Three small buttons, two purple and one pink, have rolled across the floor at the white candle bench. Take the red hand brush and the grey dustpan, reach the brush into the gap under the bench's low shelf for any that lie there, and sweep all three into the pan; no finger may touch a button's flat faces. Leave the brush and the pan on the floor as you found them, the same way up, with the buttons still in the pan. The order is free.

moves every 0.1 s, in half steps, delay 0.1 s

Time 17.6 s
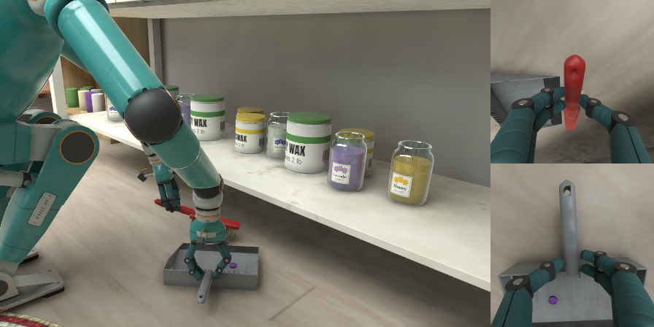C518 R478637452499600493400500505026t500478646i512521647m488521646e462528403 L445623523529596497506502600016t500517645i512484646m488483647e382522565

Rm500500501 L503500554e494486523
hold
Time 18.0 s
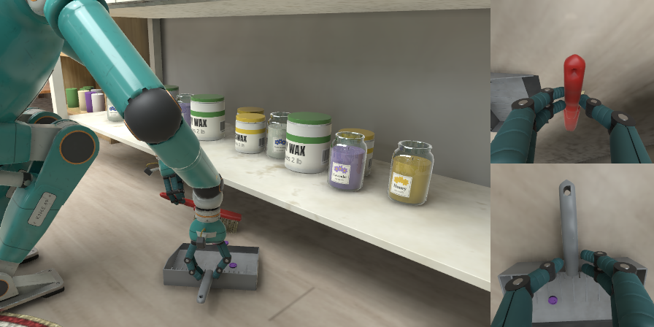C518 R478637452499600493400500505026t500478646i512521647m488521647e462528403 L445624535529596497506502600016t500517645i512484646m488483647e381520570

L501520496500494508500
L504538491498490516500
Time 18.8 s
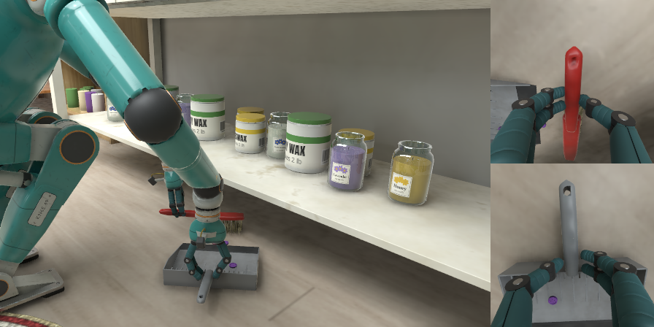C518 R478637452499600493400500505026t500478646i512521647m488521646e462528403 L446634532515599498500503600016t500517645i512483647m488484646e385526555

L503494344500550502500
L498492349e523500407
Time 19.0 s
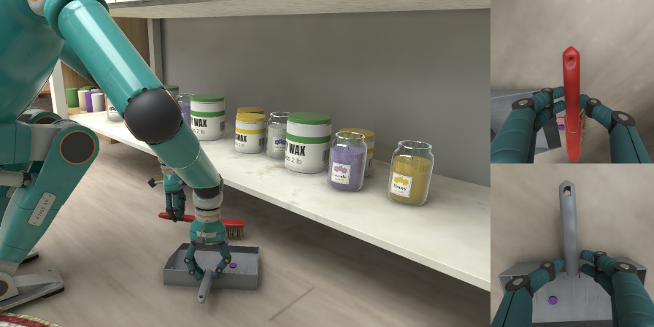C518 R478637452499600493400500505026t500478646i512521647m488521646e462528403 L447634520514599494522503598016t500517645i512483647m488484646e387527548

L497494403i500518492m500517493
L499494469500500500500
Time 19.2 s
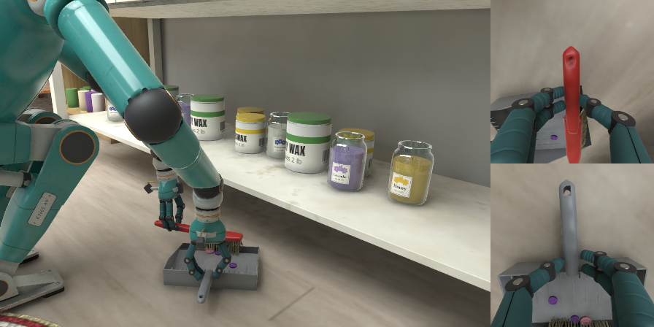C518 R478637452500600493400500505026t500478646i512521647m488521646e462528403 L446633501513599493530502595016t500517645i512483647m488484646e390527535

Rm500500501 L500478510496500491500
L499458522494500482500
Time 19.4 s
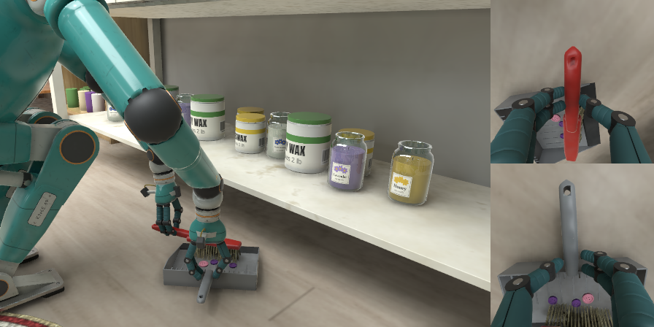C518 R478637452499600493400500505026t500478646i512521647m488521646e462528403 L446632500513599494530502595016t500517645i512483647m488484646e390527535

L496454540493500480500
L495462554493500486500
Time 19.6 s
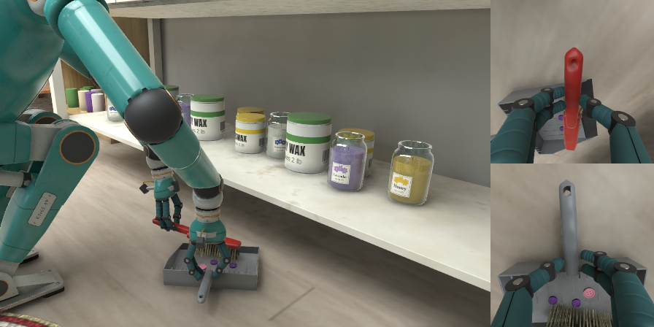C518 R478637452499600493400500505026t500478646i512521647m488521647e462528403 L446628502520598492530502595016t500517645i512484646m488484646e390524545

L496476575496500491500
L497492588
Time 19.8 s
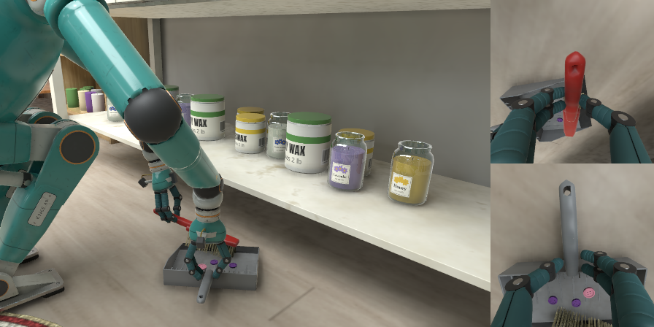C518 R478637452499600493400500505026t500478646i512521647m488521647e462528403 L446624507525596489531502595016t500517645i512484646m488483646e389521555

L498500594e483480553
L498502594e484480548
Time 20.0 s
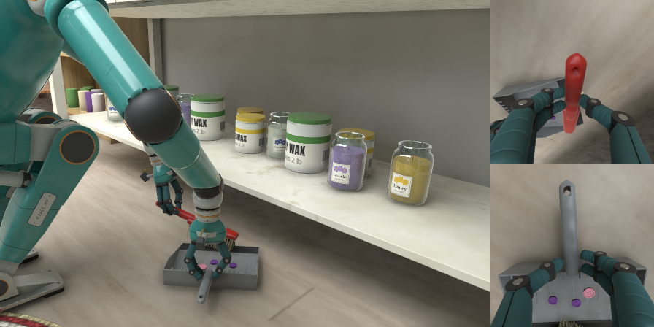C518 R478637452499600493400500505026t500478646i512521647m488521647e462528403 L445623516527596489531502595016t500517645i512484646m488483646e387520562

L498502578e485486537
L500502543
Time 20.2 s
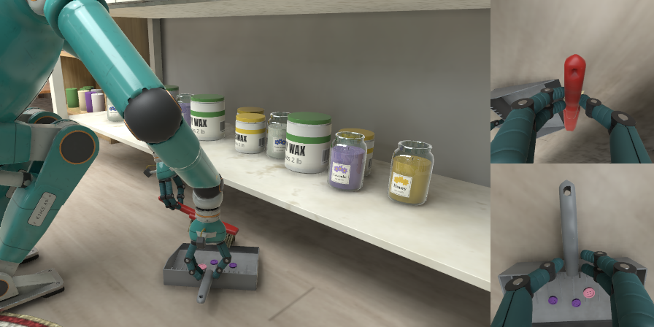C518 R478637452499600493400500505026t500478646i512521647m488521647e462528403 L445623526527596489531502595016t500517645i512484646m488483646e385517567

hold
hold
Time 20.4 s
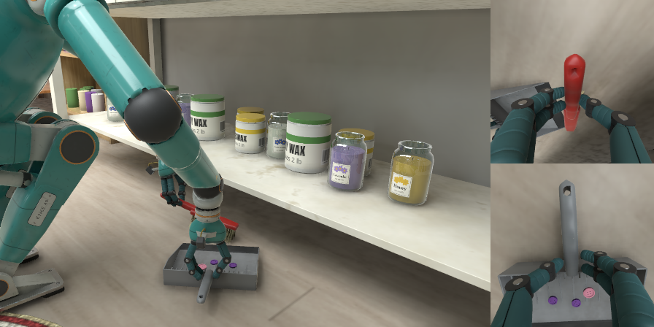C518 R478637452499600493400500505026t500478646i512521647m488521647e462528403 L445624532527596489531503595016t500517645i512484646m488483646e384517569

Rt500504500i500496500m500496500 L489510502501474504500
Rt500506500i500494500m500494500 L476522505502448511500t500479491i500515495
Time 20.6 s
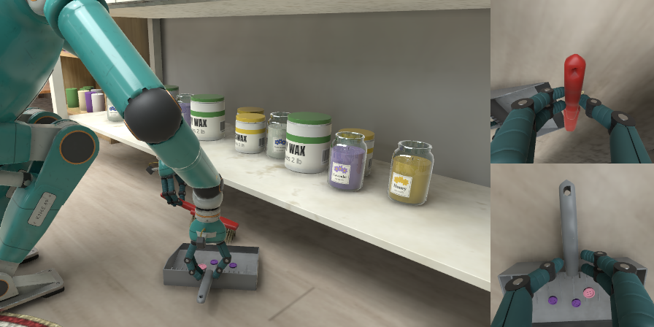C518 R478637452499600493400500505026t500478646i512521647m488521647e462528403 L445624532527596489531503595016t500517645i512484646m488483646e384517569

L471528507501438515500t500480491i500514495m500517493
Rt500500499i500494500m500494500 L473528510500438516500t500481491i500513495m500516493
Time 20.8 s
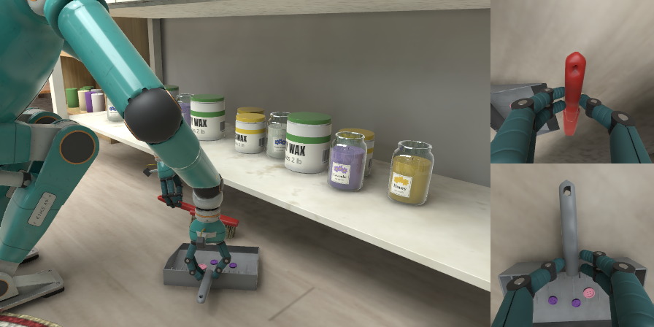C518 R478637452499600493400500505021t500480646i512518647m488519647e462528403 L443626532524597494513503599016t500517645i512484646m488483646e383519568

Rt500505498i500496498m500496498 L475528510498438516500m500515494e495526478
R505502497500498500500t500512496i500492497m500492497 L475528510496436516500t500481492i500513495m500514495e497522479
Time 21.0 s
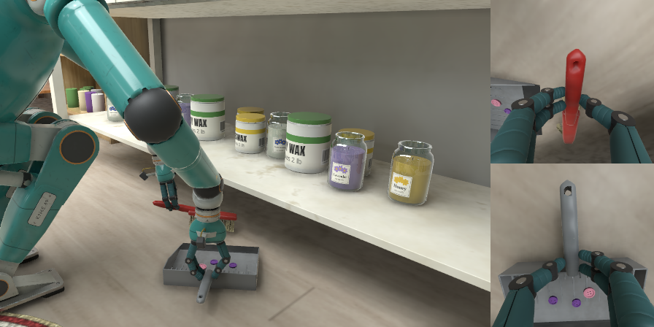C518 R478637452499600493400500505019t500481646i512517648m488517647e462528403 L440629533520598499490503599016t500517645i512484646m488484646e382523566

R527500482500490500500t500520493i500488495m500488495 L474520512497436514500t500482492
R554498464500482498500t500520491i500486494m500486494 L472512512496436509500
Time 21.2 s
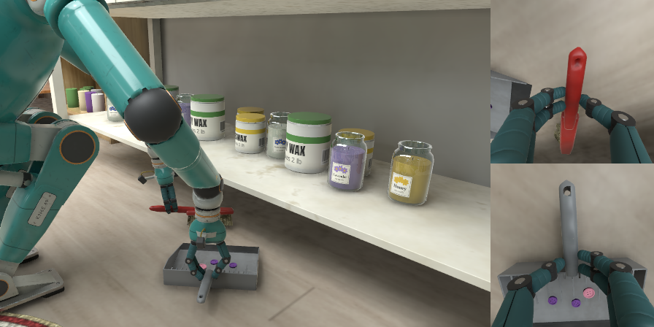C518 R479637451499600493400500504017t500482646i512516647m488516647e462527403 L436633535513599502461504592017t500517645i512484646m488484645e380526563

R568498457500478498500t500519492i500485494m500485494 L474506512496436507500
R569498461502476500500t500517493i500486495m500486495 L474502512497436505500i500512495m500514496
